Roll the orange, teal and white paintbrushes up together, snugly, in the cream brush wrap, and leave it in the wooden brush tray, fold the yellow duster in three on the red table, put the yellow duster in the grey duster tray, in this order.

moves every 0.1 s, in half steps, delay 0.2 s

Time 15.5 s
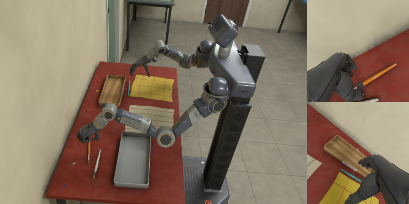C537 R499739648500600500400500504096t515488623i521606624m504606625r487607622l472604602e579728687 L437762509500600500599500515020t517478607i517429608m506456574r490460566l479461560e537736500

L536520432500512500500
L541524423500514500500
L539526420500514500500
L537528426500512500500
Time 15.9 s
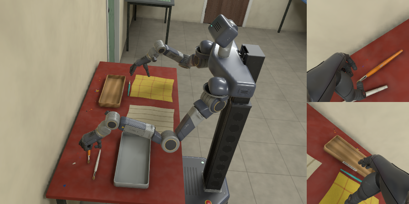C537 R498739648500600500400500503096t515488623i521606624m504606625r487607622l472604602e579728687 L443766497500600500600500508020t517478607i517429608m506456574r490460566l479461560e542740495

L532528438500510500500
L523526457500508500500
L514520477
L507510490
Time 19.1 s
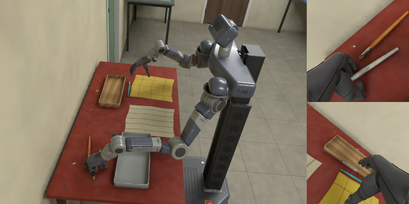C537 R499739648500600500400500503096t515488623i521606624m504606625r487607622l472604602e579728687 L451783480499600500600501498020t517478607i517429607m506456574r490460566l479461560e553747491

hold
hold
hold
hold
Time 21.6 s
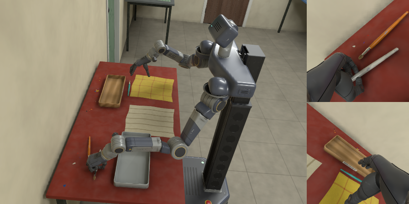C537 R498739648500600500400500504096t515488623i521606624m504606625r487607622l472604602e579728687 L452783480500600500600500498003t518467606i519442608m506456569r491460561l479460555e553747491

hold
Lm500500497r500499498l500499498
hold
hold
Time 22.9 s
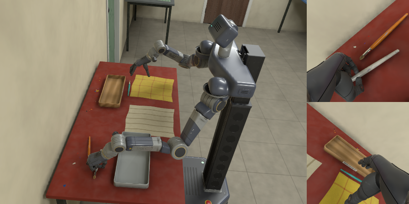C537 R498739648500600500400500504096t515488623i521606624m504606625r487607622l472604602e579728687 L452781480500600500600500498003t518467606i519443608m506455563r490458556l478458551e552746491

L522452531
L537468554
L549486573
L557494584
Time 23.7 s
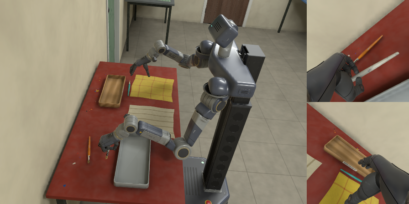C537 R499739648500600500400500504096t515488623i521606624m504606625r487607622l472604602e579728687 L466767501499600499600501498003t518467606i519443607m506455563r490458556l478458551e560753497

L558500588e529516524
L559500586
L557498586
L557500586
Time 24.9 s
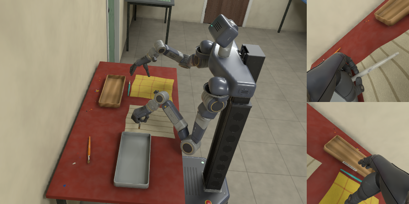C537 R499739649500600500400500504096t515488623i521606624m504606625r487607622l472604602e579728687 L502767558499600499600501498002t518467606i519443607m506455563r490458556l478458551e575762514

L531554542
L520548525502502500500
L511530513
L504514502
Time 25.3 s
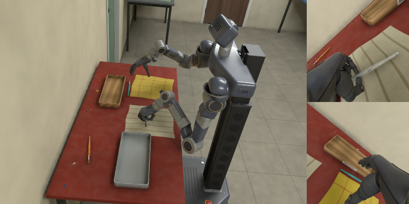C537 R499739649500600500400500504096t515488623i521606624m504606625r487607622l472604602e579728687 L513777573500600499600500498002t518467606i519443607m506455563r490458556l478458551e579763516

L500506498
hold
hold
L502498498
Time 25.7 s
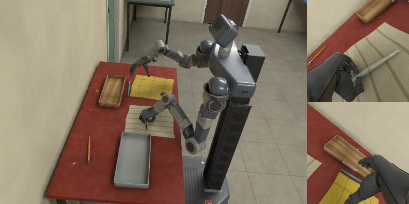C537 R498739649500600500400500503096t515488623i521606624m504606625r487607622l472604602e579728687 L514782575500600500600500497003t518467606i519443608m506455563r490458556l478458551e582764516

hold
hold
L502500496
hold
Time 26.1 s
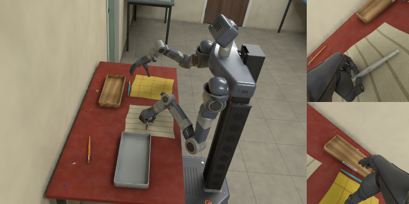C537 R498739649500600500400500504096t515488623i521606624m504606625r487607622l472604602e579728687 L514782575500600500600500497003t518467606i519443608m506455563r490458556l478458551e582764516

hold
hold
Rm500499500
Ri498500500m500485500r500492501l500499501
Ri496500500m500453485r500462496l502480507
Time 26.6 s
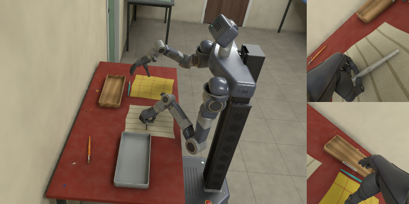C537 R499739649500600500400500504096t515488623i521606624m504606625r487607622l472604602e579728687 L514782575500600500600500497003t518467606i519443608m506455563r490458556l478458551e583764516

Ri495500500m501445465r502437471l505448498
Rm502460453r502448450l507438471
Ri498500500m502483465r502475452l505460452
Rr501496474l502487464
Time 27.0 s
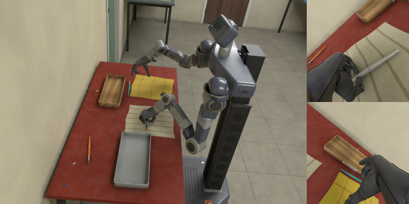C537 R498739649500600500400500504080t515488623i517606624m504560610r487565615l474579609e579728687 L514782575500600500600500497003t518467606i519443608m506455563r490458556l478458551e583764516

Rl500501483
hold
R500504502r500500498l500501497 Lt500498499i501503498
R495514510 Lt501500500i500501500
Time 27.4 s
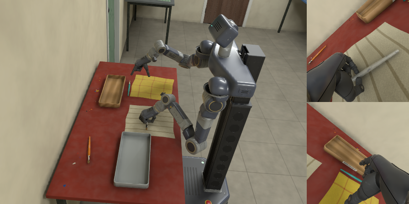C537 R499739649500600500400500504072t515488623i515605624m506543575r490540567l478539562e579728687 L514782575500600500600500497003t518467606i519443608m506455563r490458556l478458551e583764516

R489532521500498500500r500500499 Lt500502500i500499500
R480550535 Lt500503500i500497500
R475564544500498500500 Lt499504500i499496500
R473570548e525524488 Lt499508500i499491500m500501503r500501502l500501501
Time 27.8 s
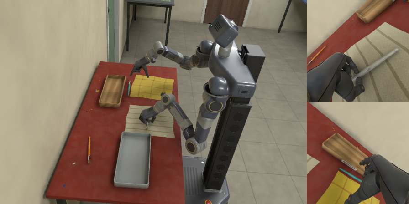C537 R496744652500600500400500503072t515488623i515606624m506543575r490540566l478539560e581730686 L514782575500600500600500497004t518468606i519442608m506455563r490458556l478458551e583764516

R473570548500496502500e519520489 L502494498t499508500i498489500m500501506r500503503l500500503
R475566546e513518489 L502486498i499491500m500500506r500501506l500501503
R480554537502498502500e507512490 L502474500m500500506l501502506
R486536525 L500462498m500500505r500501503
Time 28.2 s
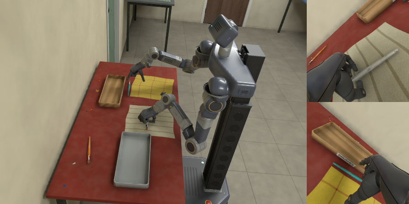C537 R490760663500600499400500500072t515488623i515606624m506543575r490540566l478539560e586736683 L514781575500600500600500497018t517476606i517432608m506456567r490460559l478458553e582764516

R493518512 L502454498m500500504r500500502l500500503e456490499
R500506504500500500500 L502450498r500500502l500500502
R502500500 L502456498r500500502
L502468498m500500501r500500502
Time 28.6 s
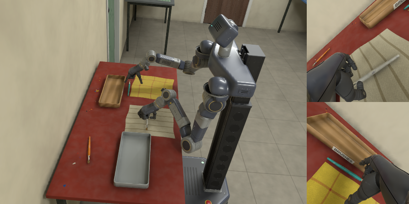C537 R487767668500600500400500500072t515488623i515606624m506543575r490540566l478539560e587737682 L514774575500600500600500497020t517478606i517429608m506456573r490460563l479460558e576763516

L502480498
L502490498
hold
hold
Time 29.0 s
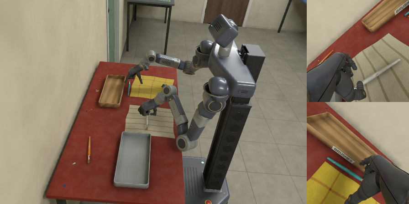C537 R487768669500600500400500500072t515488623i515606624m506543575r490540566l478539560e587737682 L514767575500600500600500497020t517478606i517429608m506456574r490460565l479461559e569761517

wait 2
R502498496 L500502498
R500496496
hold
R502498498
hold
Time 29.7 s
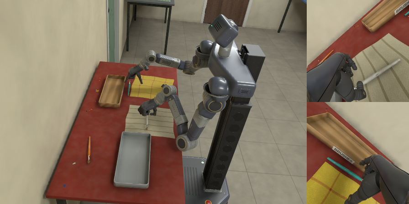C537 R487767668500600500400500500072t515488623i515606624m506543575r490540566l478539560e587737682 L514767575500600500600500497020t517478606i517429608m506456574r490460565l479460559e569761517

hold
R502508498
R502518498
R502528500
R500532498
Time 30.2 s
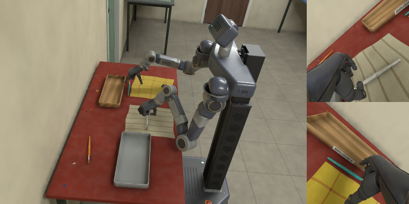C537 R487768668500600500400500500072t515488623i515606624m506543575r490540566l478539560e587738682 L514767575500600500600500497020t517478606i517429608m506456574r490460565l479460559e569761517

R496524498
R492512497
R484504499
R476500498
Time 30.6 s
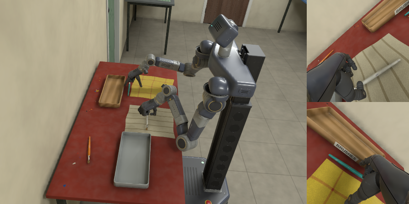C537 R486775668500600500400500500072t515488623i515605624m506543575r490540566l478539560e588740679 L514767575500600500600500497020t517478606i517429608m506456574r490460565l479460559e569761517

R474496498i500502499
R478494497
R488480497i500503499
R498466498
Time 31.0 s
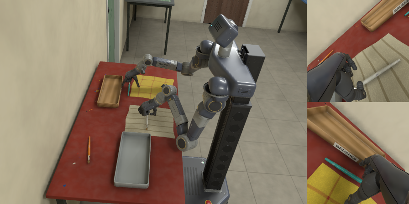C537 R481775668501600500400501500071t515488623i515604624m506543575r490540566l478539560e583739680 L514767575500600500600500497020t517478606i517429608m506456574r490460565l479460559e569761517

R504462498i500503499e495482514
R504468498
R504482498i500499500
R502492498
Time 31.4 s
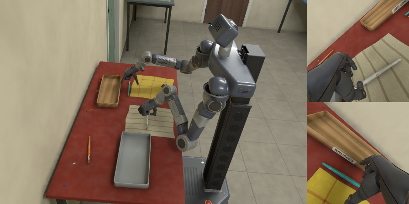C537 R480769668500600500400500500072t515488623i515607623m506543575r490540566l478539560e581736682 L514767575500600500600500497020t517478606i517429608m506456574r490460565l479460559e569761517

hold
Ri500503499
Rt500504501i500496500
R502502498t500512501i500488500
R500506498i500489500
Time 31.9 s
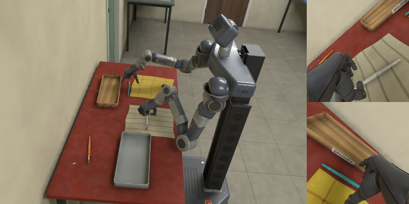C537 R480767668500600500400500500070t515488623i515602625m506543575r490540566l478539560e581735682 L514767575500600500600500497020t517478606i517429608m506456574r490460565l479460559e569761517

R496510498t500511499i500494498
R494512498t500510494i500491487
R496510498t500513486i500489482
R498506498t501511484i501490485
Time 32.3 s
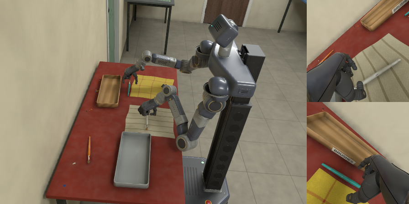C537 R480768668500600500400500500053t515499624i515590626m506543575r490540566l478539560e581736682 L514767575500600500600500497020t517478606i517429608m506456574r490460565l479460559e569761517

R500502498t501511488i501491493
R502500498t501512495i501490499
Rt501510498i501495500
Rt500503499i500495500
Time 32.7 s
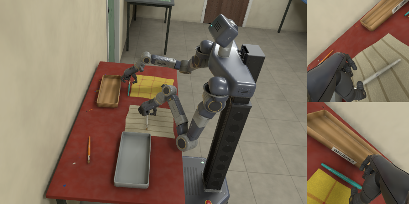C537 R479771668500600500400500500029t516516608i516575608m506543575r490540566l478539560e580736681 L514767575500600500600500497020t517478606i517429608m506456574r490460565l479460559e569761517

Ri500497500
Rt500499500
Rt500502500
Rt500500501
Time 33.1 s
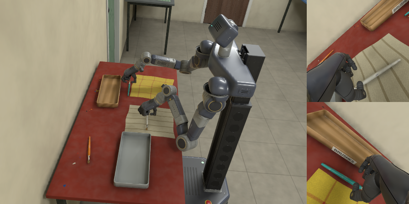C537 R479771668500600500400500500017t517524606i517568608m506543575r490540566l478539560e580736681 L514767575500600500600500497020t517478606i517429608m506456574r490460565l479460559e569761517

Rt500503499i500497498m500500498r500500499l501500499
Rt501500500i500499500m500501500r500501500l501500500
Rt501502500i500501500
Rm500500501r500500501
R502500498t500501500
R502506498
R502514498
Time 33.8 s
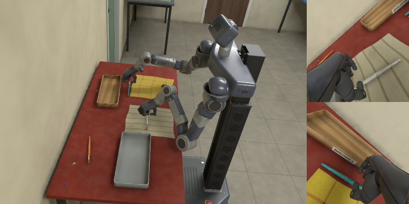C537 R479771668500600500400500500014t518526606i517567607m506544574r490540566l479539560e580736681 L514767575500600500600500497020t517478606i517429608m506456574r490460565l479460559e569761517

R502524496
R502534496
R502538498
R502534498
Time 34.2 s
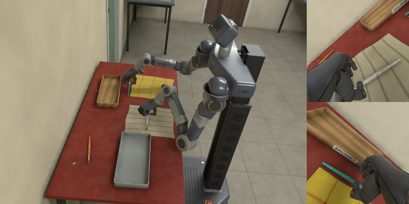C537 R479774668500600500400500500014t518527606i517567607m506543575r490540566l479539560e581738680 L514767575500600500600500497020t517478606i517429608m506456574r490460565l479460559e569761517

R502524498
R502514498e500500500
hold
hold
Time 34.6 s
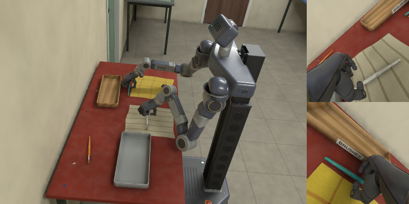C537 R479782668500600500400500500014t518527606i517567607m506543575r490540566l479539560e582741678 L514767575500600500600500497020t517478606i517429608m506456574r490460565l479460559e569761517

R500498498t500502500i500498500
Rt500505500i500495500
hold
Ri501495500
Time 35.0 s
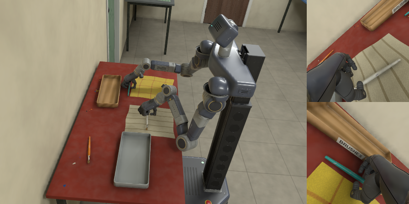C537 R479783668500600500400500500013t518527606i517566607m506543574r490540566l479539560e582741678 L514767575500600500600500497020t517478606i517429608m506456574r490460565l479460559e569761517

Rt500502500i501495500
Ri501495500
Rt500502500i500495500
Rt500500499i500499499
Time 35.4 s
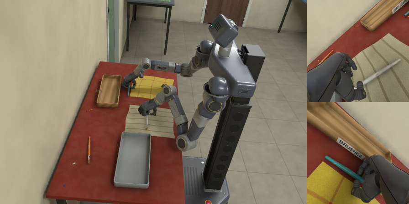C537 R479783668500600500400500500005t518532606i518560608m506543574r490540566l479539560e582741678 L514767575500600500600500497020t517478606i517429608m506456574r490460565l479460559e569761517

Rt500503498i500496498m500500498r500500498l500500499
Rt500506497i501494497m500500497r500500497l500500497
Ri501493497m500500497r500500497
Rt501504499i501496498m500500497r500500497l501500497
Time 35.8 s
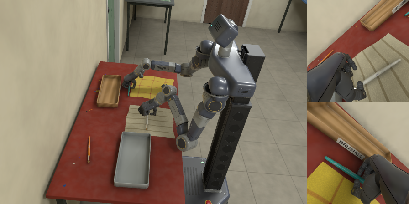C537 R479783668500600500400500500003t517533606i518558607m506543573r490540565l479539559e582741678 L514767575500600500600500497020t517478606i517429608m506456574r490460565l479460559e569761517

Rt501503499m500500497r500500497
Rm500500497l500500498
Rm500500497r500501498l500501498
hold
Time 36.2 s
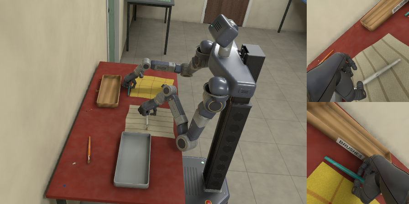C537 R479783668500600500400500500002t518533606i519558607m507543569r490540561l479539556e582741678 L514767575500600500600500497020t517478606i517429608m506456574r490460565l479460559e569761517

hold
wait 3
R502496498 L501496484
R502490498 L500492466
R502476498 L500488440
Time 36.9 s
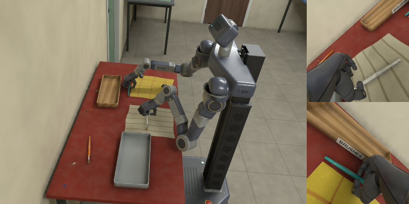C537 R479783668500600500400500500002t518534606i519558607m507543567r490541560l479540554e582741678 L514767575500600500600500497020t517478606i517429608m506456574r490460565l479460559e569761517

R502462498t500504498i501495498m500501500r499501499 L499482420
R505452492 L498480408
R507448484500500498500t500505498i501494498m500501498r500501498l500501498 L498480404
R512460463500500496500t500506497i501493497m500500497r500501498 L498480402
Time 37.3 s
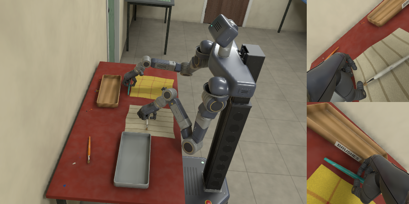C537 R479777668500600500400500500002t518534606i519557608m507544567r490541560l479540554e582739679 L513764560500600500600500497020t517478606i517429608m506456574r490460565l479460559e577763515

R520478439500502494500e488496501 L498480402
R529492422501502490500m500500498r500501498l500500499e486502495 L498480402
R534500412501502488500e483508489 L498478402
R534504406499502490500e479510483 L498480402
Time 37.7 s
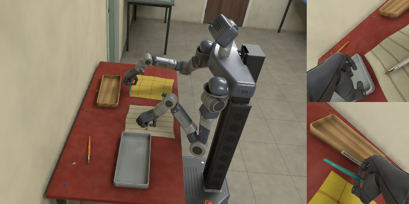C537 R483770658504600500400504501002t518534606i519557608m507544564r490542558l479541552e580738680 L512759539500600501600500497020t517478606i517429608m506456574r490460565l479460559e586764514

R534504406499502490500e473510480 L496480402498502500500
R534504406501502488500e467508480 L498480404
R534504406501502488500e462508475 L498480410
R534504408499502488500e460506473 L499484428
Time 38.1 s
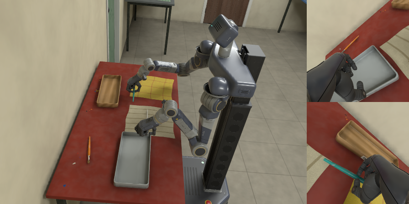C537 R490771637512599500401512502002t518534606i519557608m507544563r490543556l478541552e575740677 L512755517500600500600500496020t517478606i517429608m506456574r490460565l479460559e585764513

R534504408499502490500e456506469 L499490448
R534504408499502490500e454506465 L502494474
R534504408499502488500e451504459 L503496492
R534506408501502488500e451502455
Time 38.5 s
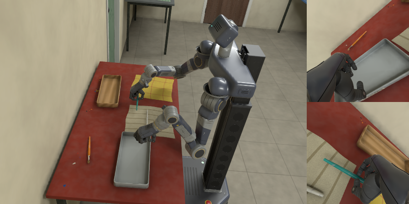C537 R498772617520598499402520504002t518534606i519557608m507544563r490543556l478541551e567741671 L511752503500600500600500496020t517478606i517429608m506456574r490460565l479460559e581763508

R534508408501502490500e453504451
R534514412498502494500e461506451
R531520422498502496500
R524524441
